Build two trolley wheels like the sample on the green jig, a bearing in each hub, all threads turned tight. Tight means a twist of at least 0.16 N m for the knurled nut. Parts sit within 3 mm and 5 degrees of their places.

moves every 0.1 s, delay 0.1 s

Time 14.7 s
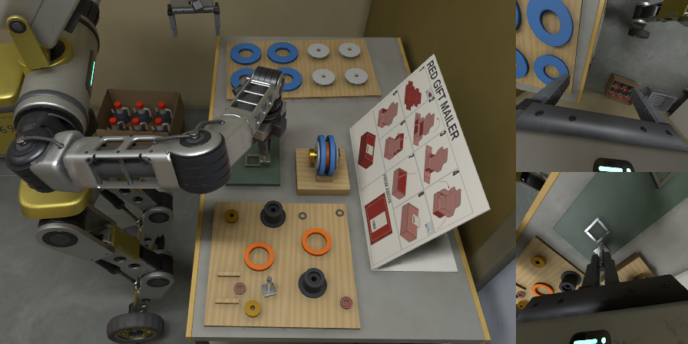C554 R506711416500600500549500587010e480638351 L457698514500600500400500492110e394648548

R494501503500499500497
R488502506500499500497
R484504508500499500497
R485506508500499500497
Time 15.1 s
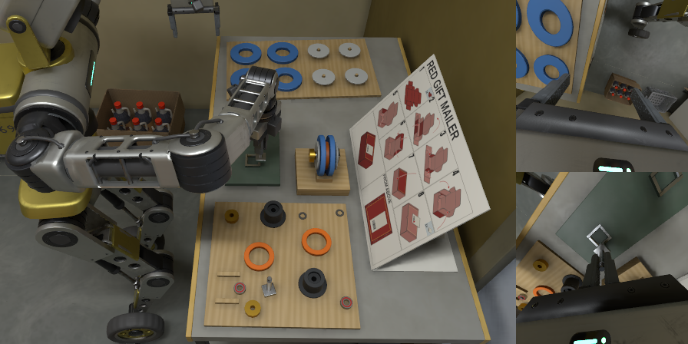C554 R503712418500600500548500588010e480638352 L457698514500600500400500492110e394648548

R488508505500499500497
R494508503500499500497
R498507501500500500497
R500507500500500500497
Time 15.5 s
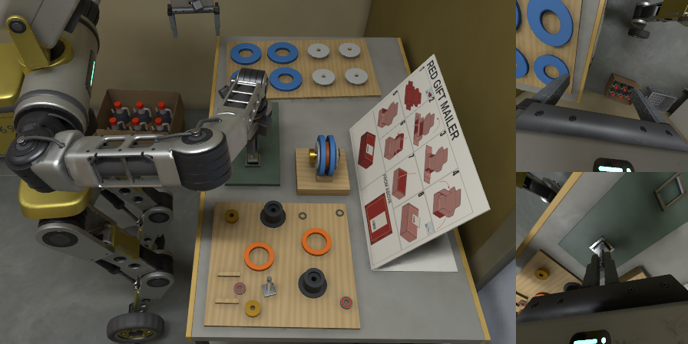C554 R499715420500600500547499588010e480639353 L457698514500600500400500492110e394648548

R500507500500500501497
R500507500500500501497
R500505500500500500497
R500503500500500499497
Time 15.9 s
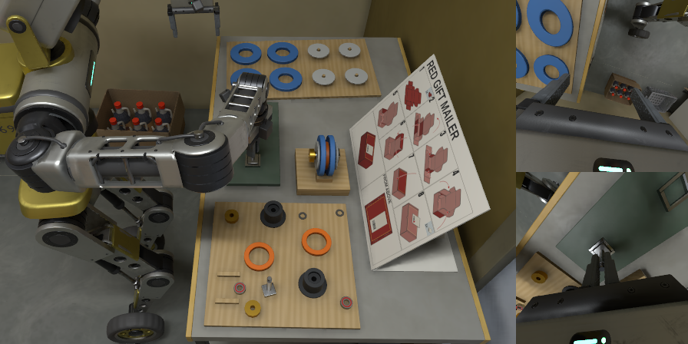C554 R499718420500600500547500588010e481641353 L457698514500600500400500492110e394648548

R500501500500500500497
hold
hold
R500501500500500500521
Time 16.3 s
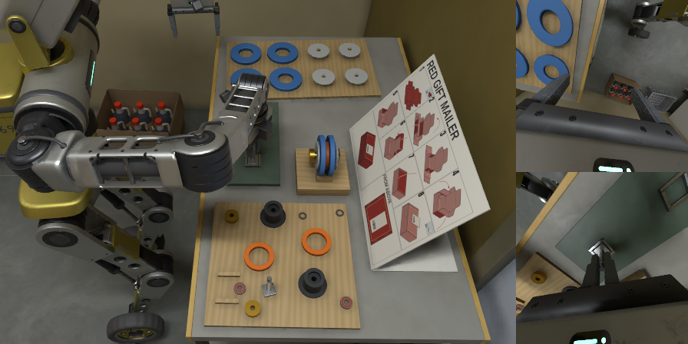C554 R499718420500600500547500588010e481641354 L457698514500600500400500492110e394648548

hold
hold
hold
R500499500
R500494500
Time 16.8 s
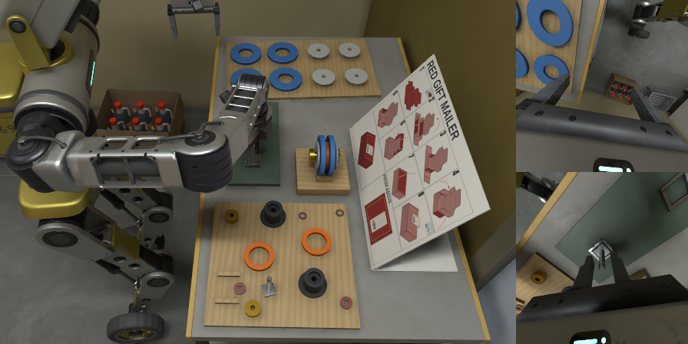C554 R499719420500600500547500588031e481641354 L457698514500600500400500492110e394648548

R500487500
R500477500
R500470499
R500466499
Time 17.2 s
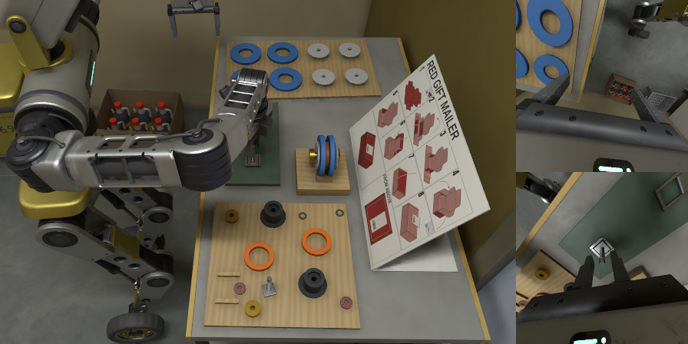C554 R499713420500600500547500588031e480639353 L457698514500600500400500492110e394648548

R500467495500501500500
R502474479500503500500e492485482
R504483462500505500500e488488467
R505492452500507500500
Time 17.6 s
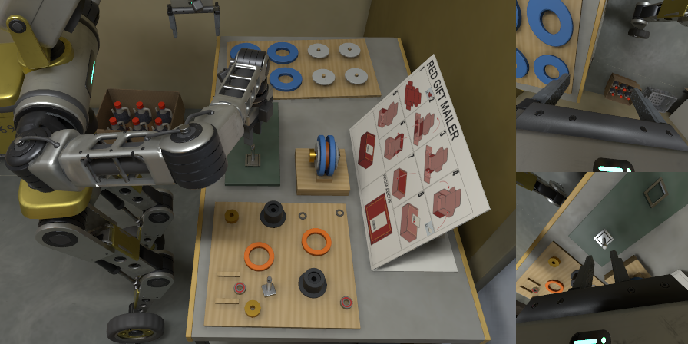C554 R499700416500600500549500587031e477632348 L457698514500600500400500492110e394648548

R506498448499507500500
R506500447499506500500
R505502448500506500500
R505503448500507500500
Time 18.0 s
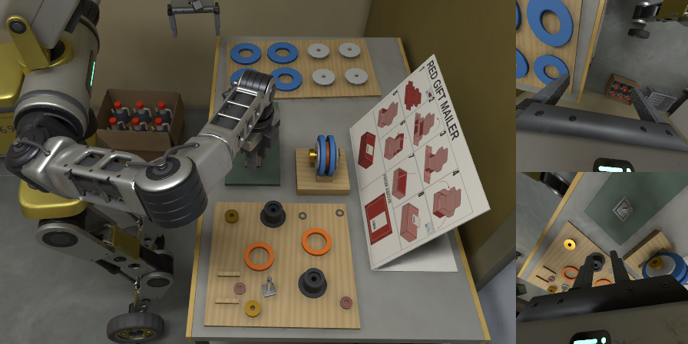C554 R502698395500600500557500582031e471632330 L457698514500600500400500492110e394648548

R506503447500507501500e477506466
R505503448499506501500e476506469
R505504449499506500500e476509471
R505505449500506500500e476509474
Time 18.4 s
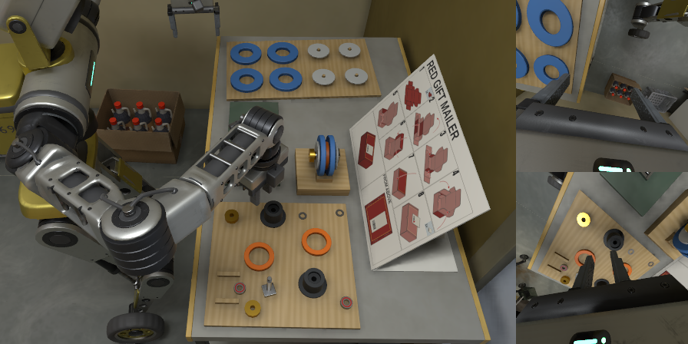C554 R504699372500600500565500576031e461635315 L457698514500600500400500492110e394648548

R506505450500507500500
R506506452499506500500
R505507454499506500500
R504510458500506500500
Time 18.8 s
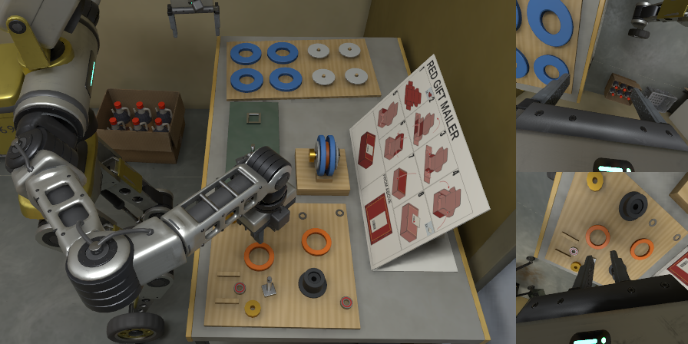C554 R506701351500600500572500570031e451639304 L457698514500600500400500492110e394648548

R503513463500505500500
R502513476499503500500
R502511488499502500500
R501506496
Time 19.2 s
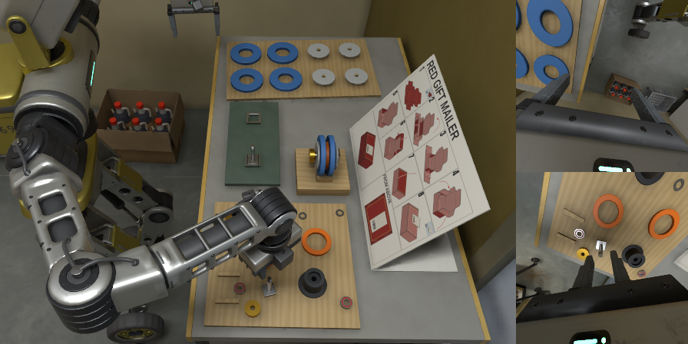C554 R508706335500600500577500564031e445644300 L457698514500600500400500492110e394648548

hold
R500500500
hold
hold
hold
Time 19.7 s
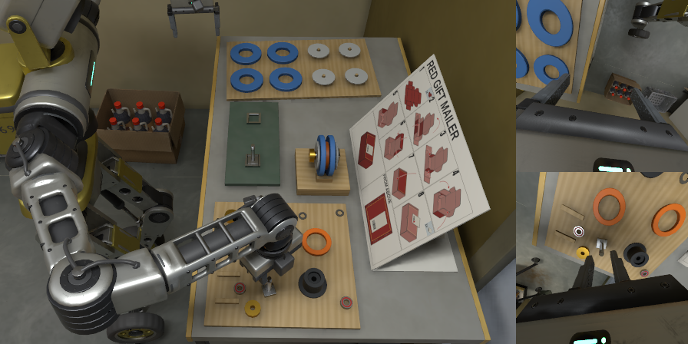C554 R508708334500600500577500564031e445644300 L457698514500600500400500492110e394648548

R500503500
R500508499
R500515498
R500520499
R500521499
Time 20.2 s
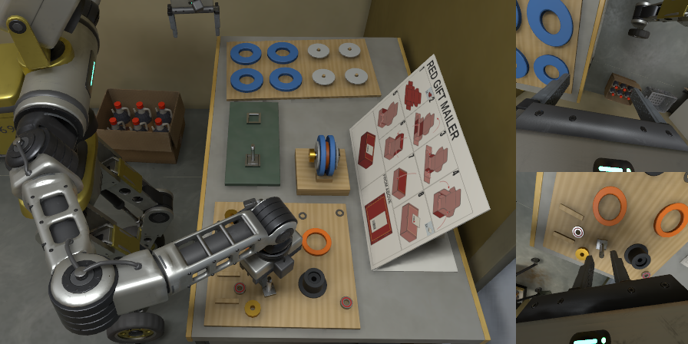C554 R508711334500600500577500564031e446645300 L457698514500600500400500492110e394648548

R500519500
R500514500e502501501
R500509500e503498502
hold
